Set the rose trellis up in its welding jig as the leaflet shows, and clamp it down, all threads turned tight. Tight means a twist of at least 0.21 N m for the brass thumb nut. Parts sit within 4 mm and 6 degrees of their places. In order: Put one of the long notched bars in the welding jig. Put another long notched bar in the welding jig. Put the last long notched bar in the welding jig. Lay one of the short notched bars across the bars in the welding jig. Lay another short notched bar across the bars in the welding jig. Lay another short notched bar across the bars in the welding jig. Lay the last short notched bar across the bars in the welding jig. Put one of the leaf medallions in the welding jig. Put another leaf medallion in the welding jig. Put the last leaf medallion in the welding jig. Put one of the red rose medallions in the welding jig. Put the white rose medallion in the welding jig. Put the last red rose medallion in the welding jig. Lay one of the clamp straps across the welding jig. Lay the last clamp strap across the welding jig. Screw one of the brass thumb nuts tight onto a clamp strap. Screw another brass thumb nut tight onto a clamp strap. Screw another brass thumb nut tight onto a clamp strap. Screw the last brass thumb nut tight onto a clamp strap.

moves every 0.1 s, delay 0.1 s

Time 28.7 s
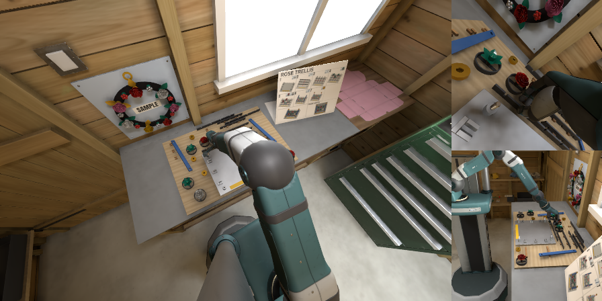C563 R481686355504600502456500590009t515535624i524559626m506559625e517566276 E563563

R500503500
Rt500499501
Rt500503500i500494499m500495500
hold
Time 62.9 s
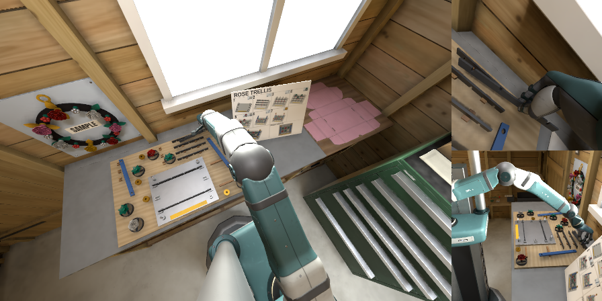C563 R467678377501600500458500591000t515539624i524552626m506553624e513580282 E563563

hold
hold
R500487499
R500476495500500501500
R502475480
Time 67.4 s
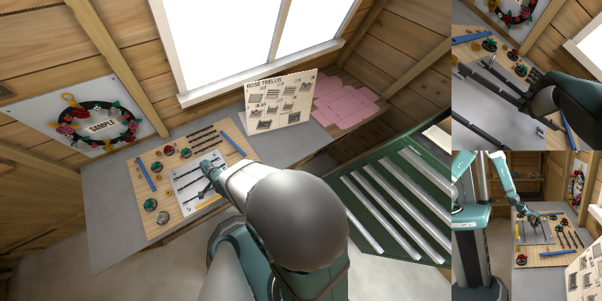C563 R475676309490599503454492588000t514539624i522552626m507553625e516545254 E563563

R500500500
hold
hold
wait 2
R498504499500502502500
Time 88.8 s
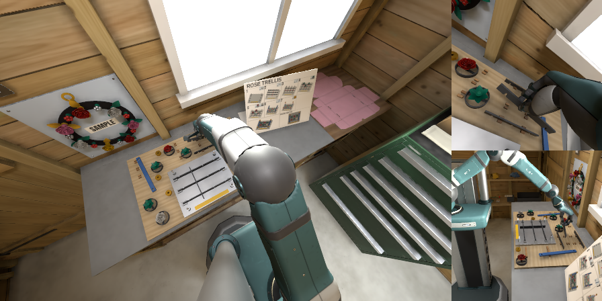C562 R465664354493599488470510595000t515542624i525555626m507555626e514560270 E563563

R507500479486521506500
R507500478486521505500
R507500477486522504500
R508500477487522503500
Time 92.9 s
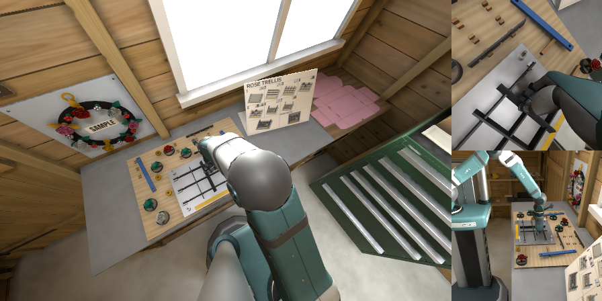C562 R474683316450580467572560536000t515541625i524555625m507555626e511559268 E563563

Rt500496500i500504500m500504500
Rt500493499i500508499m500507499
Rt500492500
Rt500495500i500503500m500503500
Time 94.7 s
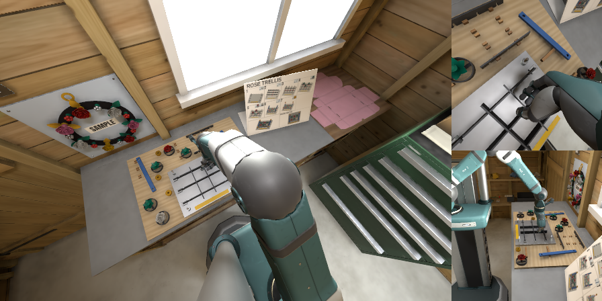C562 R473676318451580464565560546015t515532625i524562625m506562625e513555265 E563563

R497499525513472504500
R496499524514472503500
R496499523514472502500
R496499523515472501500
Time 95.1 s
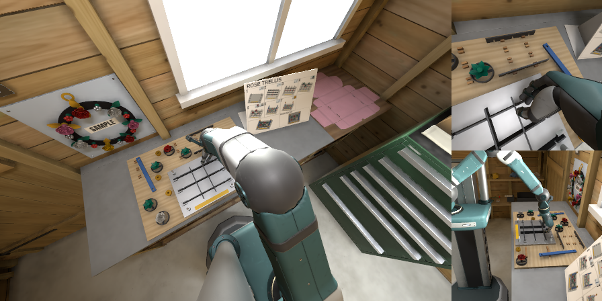C562 R472676328462584462536552577016t515532625i524562625m506562625e514556267 E563563

R496499523516472500500
R496499522516473498500
R496499521516474497500
R496500521517474496500
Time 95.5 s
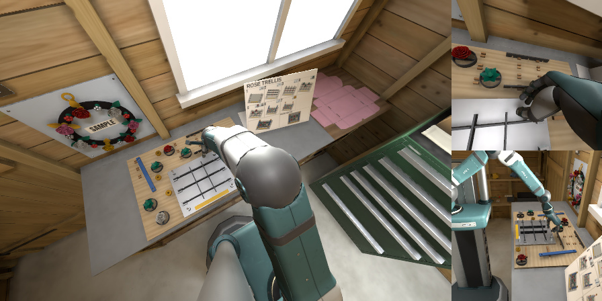C562 R471675338478592469502533595016t515532625i524562625m506563625e514558269 E563563

R496499521518474495500
R496499520518475494500
R497499519517477493500
R497502515515480493500
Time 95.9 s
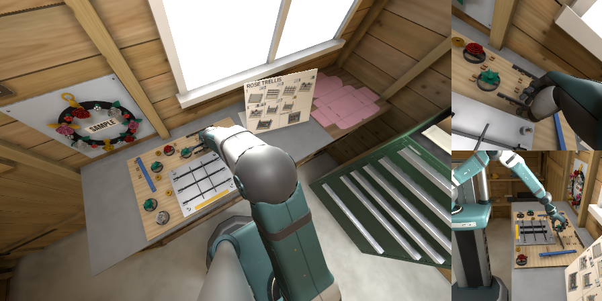C562 R470675347494599488469510595016t515532625i524562625m506563625e514560270 E563563

R498506511511486495500
R498507506507492497500
hold
hold
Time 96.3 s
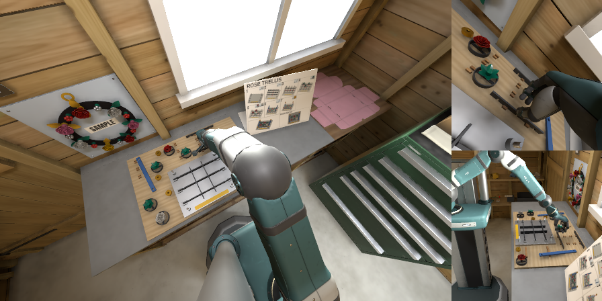C563 R469678352502600501453500588016t515532625i524562625m506563625e513562272 E563563

hold
hold
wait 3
R500508500
R500516500
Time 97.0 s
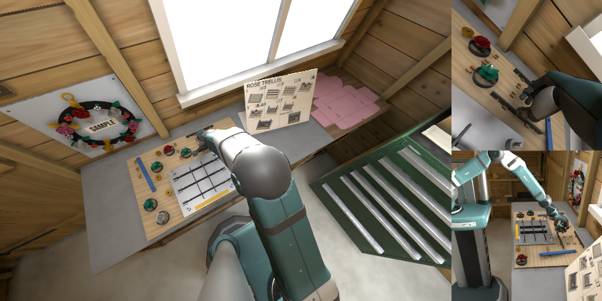C562 R469678352502600501453500588016t515532625i524562625m506563625e513562272 E563563

R500519500
R499516499
R500513499
R500512499
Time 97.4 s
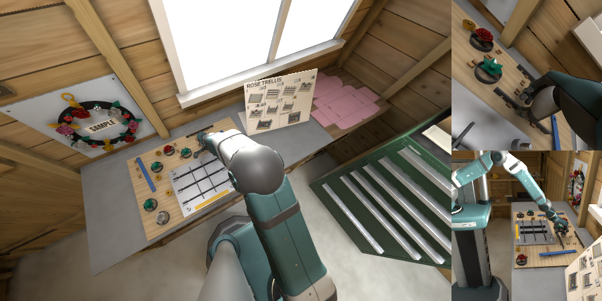C563 R469684352502600501453500588016t515532625i524562625m506563625e512566274 E563563

R500507500
R500503500
hold
Rt500506500i500495500m500495500
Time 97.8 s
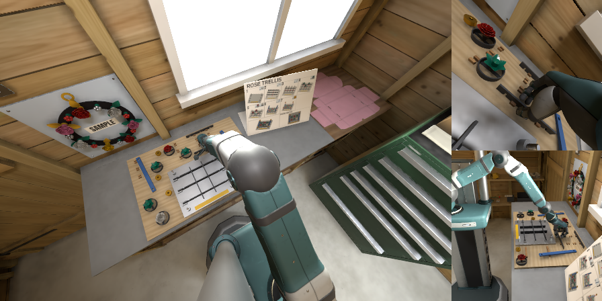C562 R469688352502600501453500588016t515532625i524562625m506563625e511569275 E563563

hold
Ri499495500
Rt500505500i499495500m500495500
Rt500505500i500495500m500495500
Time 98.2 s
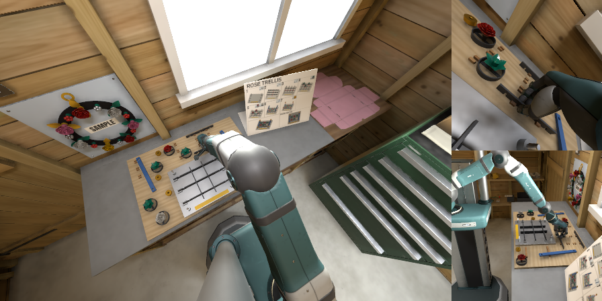C562 R469688352502600501453500588005t515537625i524557625m506558625e511569275 E563563

Rt500505500i500495500
Rt500503499i500498499m500500499
Rt501510497i498495498m500497498
Rt501517493i498492496m500493496
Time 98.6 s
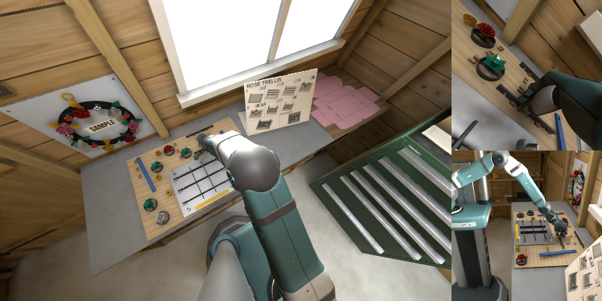C562 R469687352502600501453500588001t515539625i524556626m506556625e511569275 E563563

Rt502520491i497489495m499490495
Rt502519492
Ri497488495m499489495
hold
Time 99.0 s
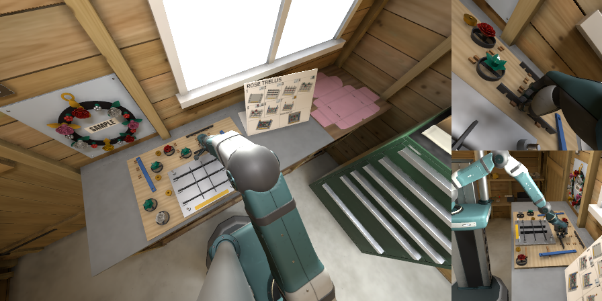C563 R469688352502600501453500588000t515542624i524556626m506556625e511569275 E563563

R501498499
R501496499
R500492500
R500489500
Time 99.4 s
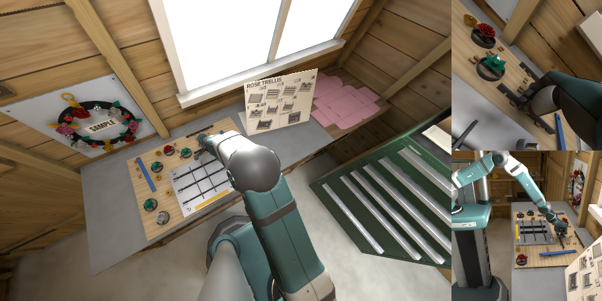C563 R469687351502600501453500588000t515542624i523555625m506555625e511568275 E563563

R500482500
R500473500
R502467496499497497500
R505468490499491492500
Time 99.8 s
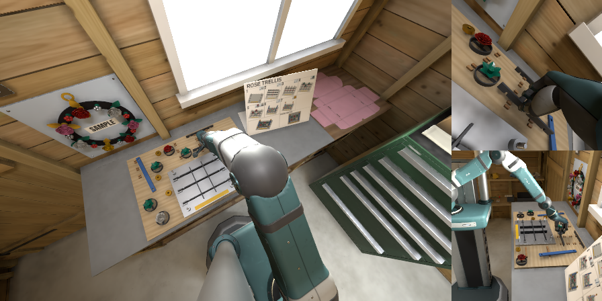C563 R469678351502600501453500588000t515542624i523555625m506555625e513564273 E563563

R507477484498485488500
R509489481497481486500
R510498480496480485500
R510500480496479485500
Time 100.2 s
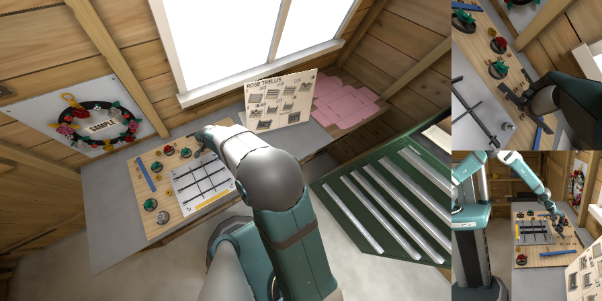C562 R473671345519598500436512575000t515542624i523555625m506555625e514556267 E563563

R510500479496478486500
R510500478496478487500
R510500478496478487500
R511500479495478488500
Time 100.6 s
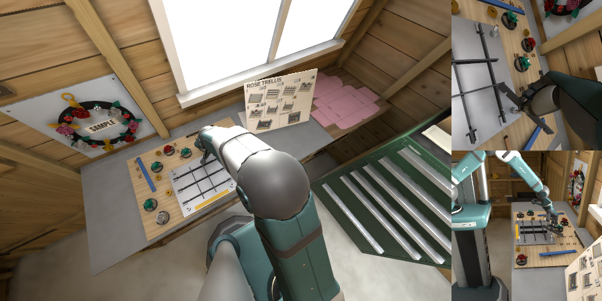C562 R477671336537593504420530552000t515542624i523555625m506555625e514554265 E563563

R511501479495478488500
R511500479495477489500
R511500478494477490500
R512500478494477490500
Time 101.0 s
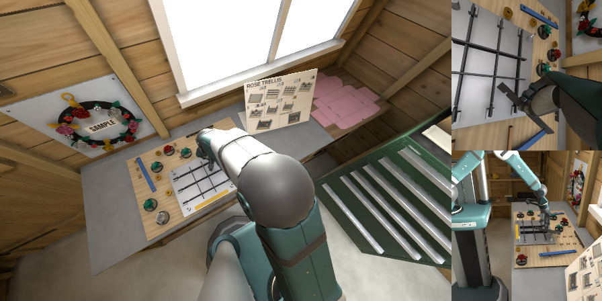C563 R482671328549586513414546521000t515542624i523555625m506555625e514552262 E563563

R512500479493477491500
R512500479493477492500
R512500478493477492500
R512500478493477493500
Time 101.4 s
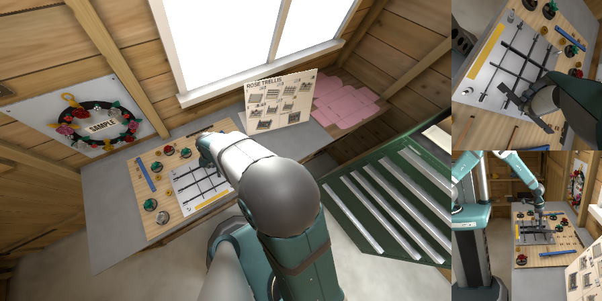C563 R487671319554581522419557488000t515542624i523555625m506555625e514550260 E563563

R510503481493480494500
R508508487495485496500i499490496m499489494
R505510492497492498500
R502506497499497499500
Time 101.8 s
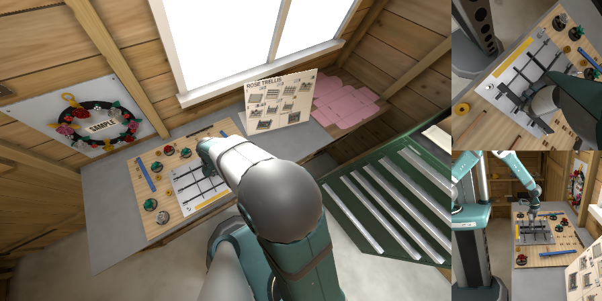C562 R491673313552580530429560463000t515542624i524555625m506555625e514549259 E563563

hold
hold
hold
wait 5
R501508499503499502500
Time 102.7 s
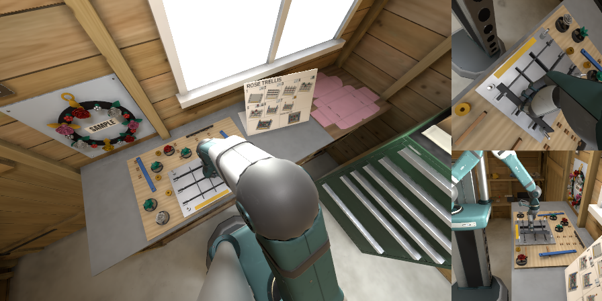C562 R491674312552580530430560462000t515542624i525555625m506555625e514550260 E563563

R502517498506499503500
R502517498505499503500
R501511499
R500508500
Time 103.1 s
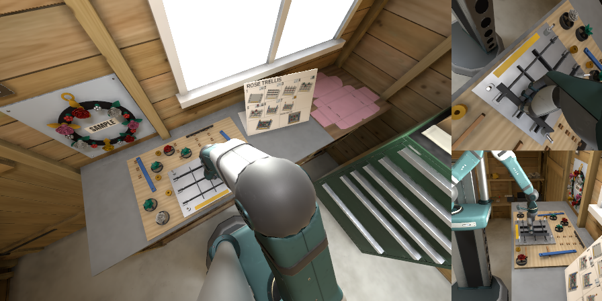C562 R492679312550580534428560464000t515542624i525555625m506555625e513551261 E563563

R500507500
R500507500
R500506500t503518493m499488494
hold
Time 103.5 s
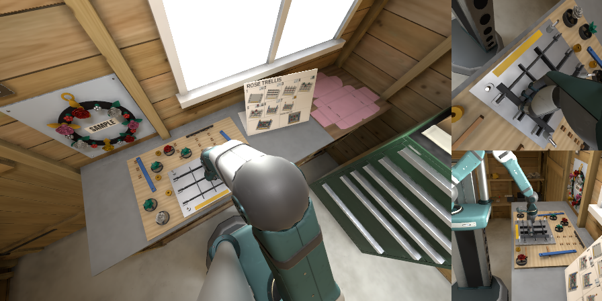C562 R492683312549580535428560464000t515541624i525555625m506555625e513552262 E563563

R500501500
hold
hold
hold
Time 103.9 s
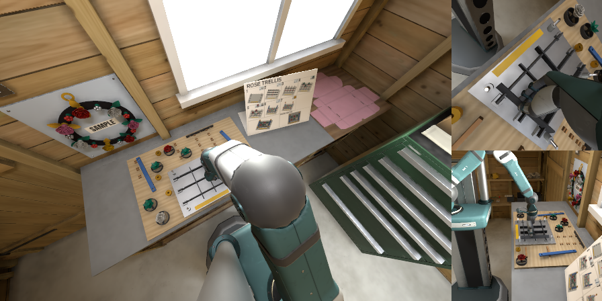C562 R492683312549580535428560464000t516541624i525554625m507555625e512553263 E563563

Rt501510497i498495498m499494497
Rt500501500i500500501m500499500
Rt500498500i500502500m500502500
Rt500496500i501504500m500504500
Rt500493499i500508499m500507499
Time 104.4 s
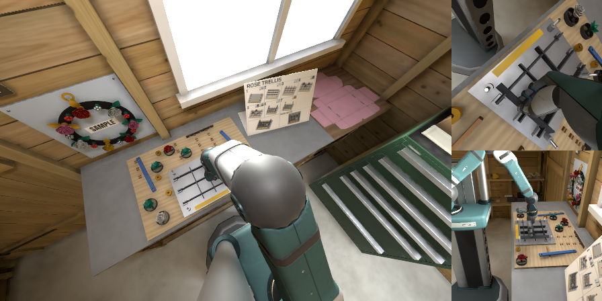C562 R492683312549580535428560464002t516539625i525556626m507556626e512553263 E563563

Rt500493500m500507500
Rt500495500i499503500m500503500
Rt500498500
hold
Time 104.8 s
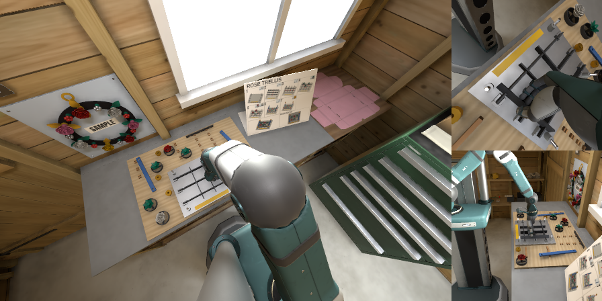C562 R492684312549580535428560464015t515532624i524562625m507563625e512553263 E563563

hold
hold
R501498500
R502497500
R502495501
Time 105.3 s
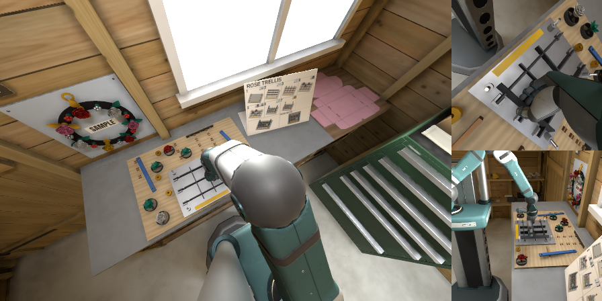C562 R492683312549580535428560464014t516532624i524562625m507562625e512553262 E563563

R502494501500501500500
R501494500
R499490502501502501500t500499500i500501500
R496483507502504501500
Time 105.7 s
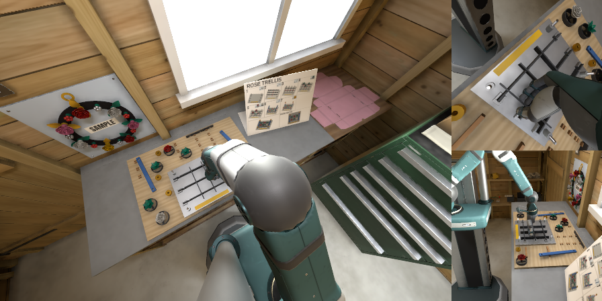C562 R493681313549580534428560465014t516532624i524562625m507562625e513552262 E563563

R490482517503511503500
R482490531505521506500
R476498540506527508500
R475500544506528510500
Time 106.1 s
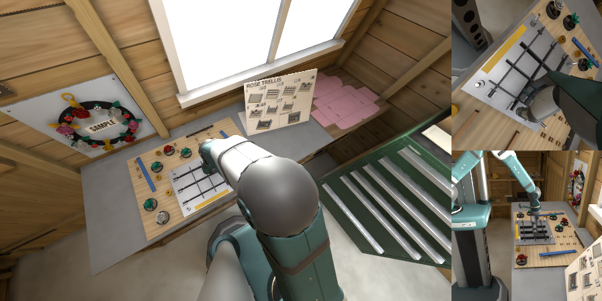C562 R490675317551580532423558475015t516532624i524562625m507562625e514551262 E563563

R475499544506528511500
R475499544506529512500
R475499544506529513500
R475499543506528514500
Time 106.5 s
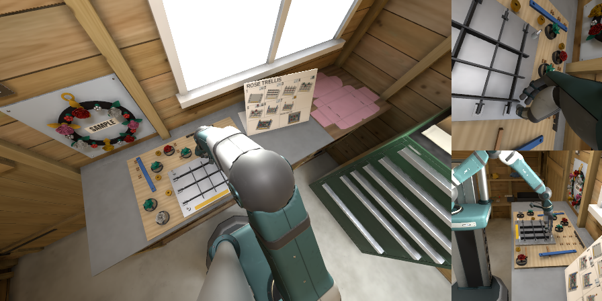C562 R478675337549586516413546519016t515531624i524563625m507562625e511559268 E563563

R476499543505527514500
R476500543505527515500
R476500544505527516500
R476499543504526517500
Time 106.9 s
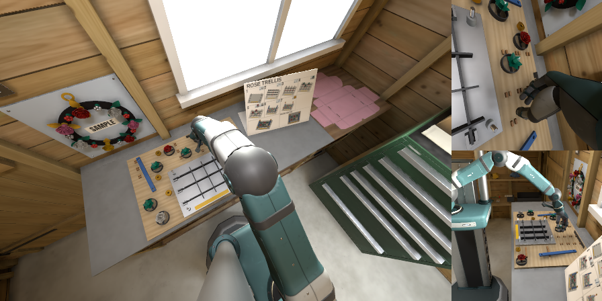C562 R468675354535594504421527555016t515531624i524563625m507562625e509569275 E563563

R477499542504525518500
R478500541504524518500
R482502535503520516500
R487506525502514512500
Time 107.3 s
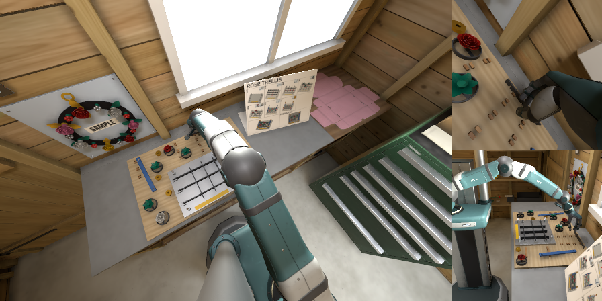C562 R458675371513599500442508581016t515531624i524563625m507562625e508581280 E563563

R493508514502508507500
R497505505
hold
hold
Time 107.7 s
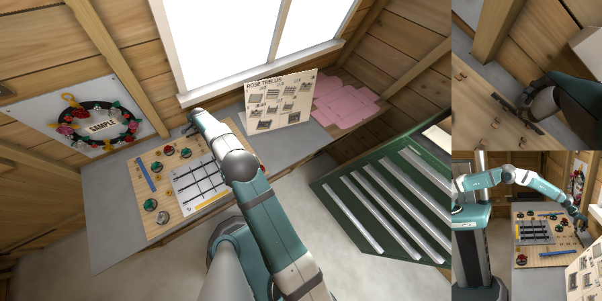C563 R454678379501600500453500588016t515531624i524563625m507562625e507589283 E563563

R500500500500500500500
hold
hold
hold
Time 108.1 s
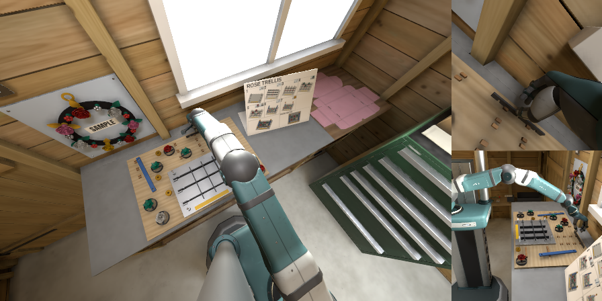C562 R454678379501600501453500588016t515531624i524563625m507562625e507589283 E563563

R501508500
R502516500
R502518500
R501515500
R500513500
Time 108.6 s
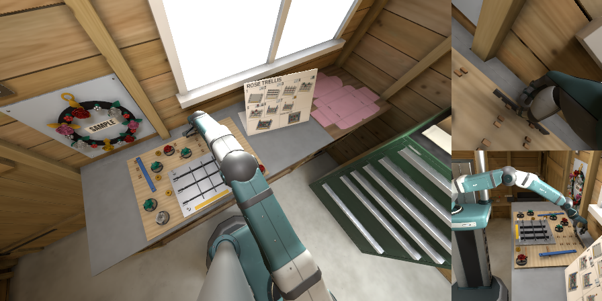C563 R454683379501600501453500588016t515531624i524563625m507562625e507592284 E563563

R500512500
R500508500
hold
hold
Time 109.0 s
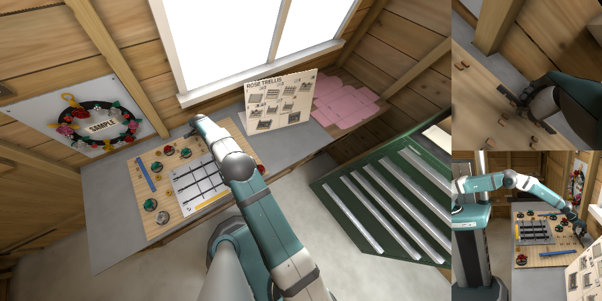C563 R454688379501600500453500588016t515531624i524563625m507562625e506595284 E563563

Rt500505500i500495500m500495500
hold
Rm500495500
Rt500504500i500495500m500495500
Rt499504500i500495500m500495500
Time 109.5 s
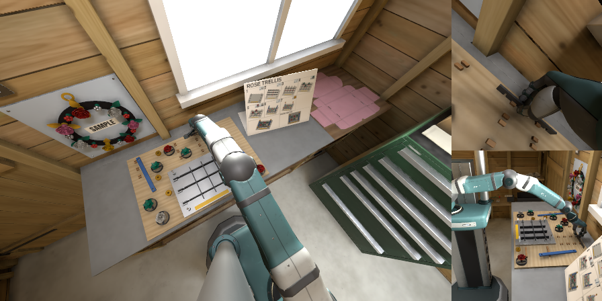C562 R454687379501600501453500588007t516536624i524558625m507557625e506595284 E563563

Rt499504500i500495500m500495500
Rt499500500i499499500m499499500
Rt501507497i499497498m499496497
Rt502515494i498494497m499493496
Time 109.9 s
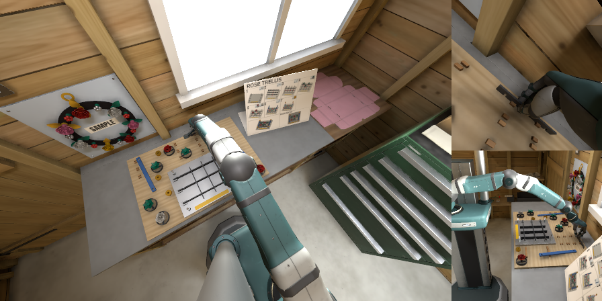C562 R454687379501600501453500588002t515537625i524554626m507554626e506595284 E563563

Rt503520492i498492497m499491495
Rt502518493i498492497
Rm499491495
hold
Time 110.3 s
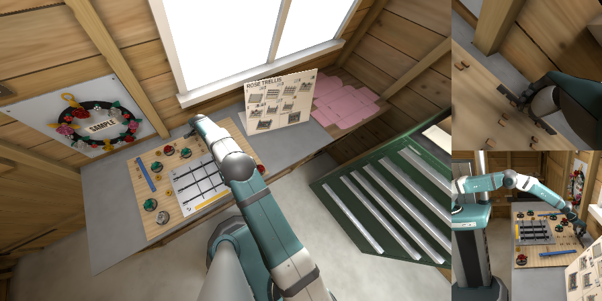C562 R454687379501600501453500588000t515540624i524554625m506554625e506595284 E563563

hold
hold
R501500500
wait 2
R501497500
R501494500
R501490500
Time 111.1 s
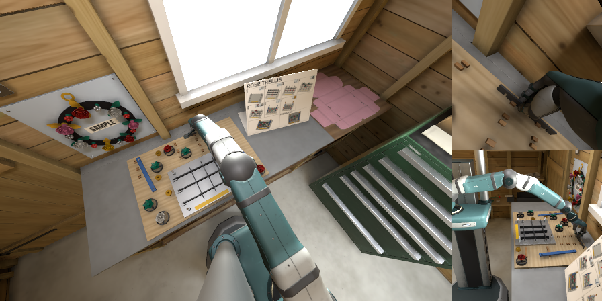C563 R454687379501600501453500588000t515540624i523553625m506553625e506595284 E563563

R502487500
R506482498499502500500
R513479496496505501500
R524479493493509502500
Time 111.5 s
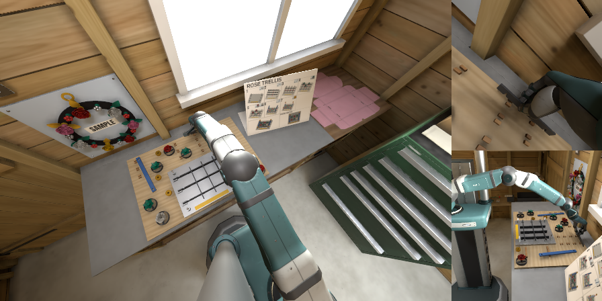C563 R456681378501600500455501589000t515540624i523553625m506553625e507591284 E563563

R534481490491513502500
R538483489490515503500
R539483488490515502500
R539484488490516502500
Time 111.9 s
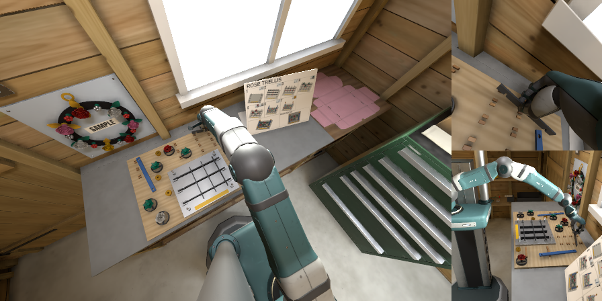C562 R469674374496599488472511595000t515540624i523553625m506553625e513579282 E563563

R539484488490516502500
R539484489490516502500
R538484489491516502500
R537484489491516502500
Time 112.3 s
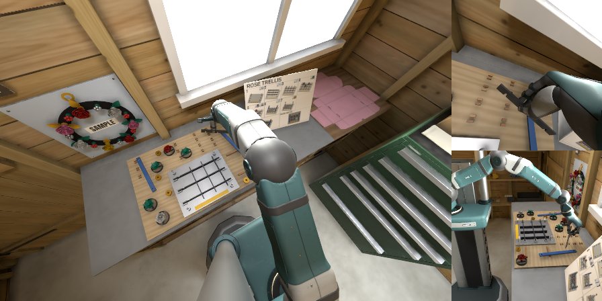C562 R484667368488596476493523597000t515540624i523553625m506553625e520569279 E563563

R536485489491515501500
R529492491493512501500
R521499494495509500500
R511501497
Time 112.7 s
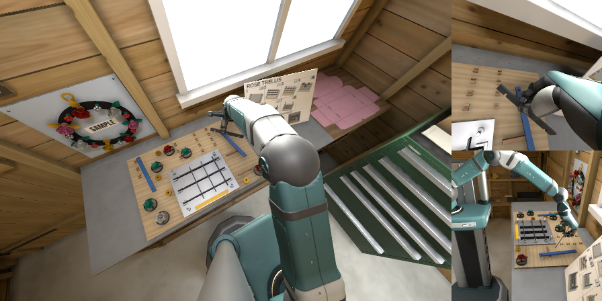C562 R496663364481593470511533594000t515540624i523553625m506553625e526563277 E563563

R505500499
hold
hold
hold
B495500500
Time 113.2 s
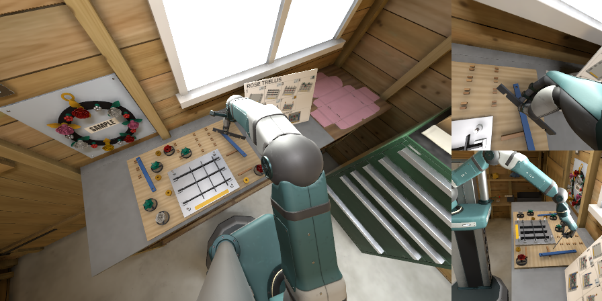C562 R498663363480593469513534593000t515540624i523553625m506553625e527562277 E563563

B488500500
B478500499
B470500498
B461500497
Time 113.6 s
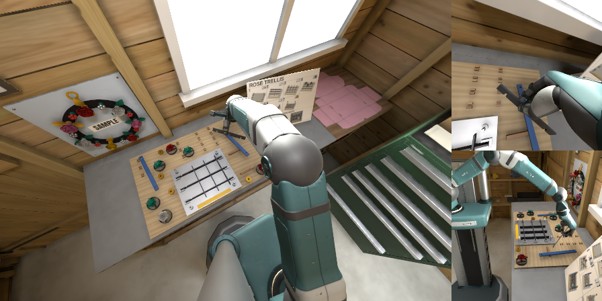C563 R498663363480593468513534593000t515540624i523553625m506553625e527562277 E563563

B453500497
B446500498
B440500499
B435500499
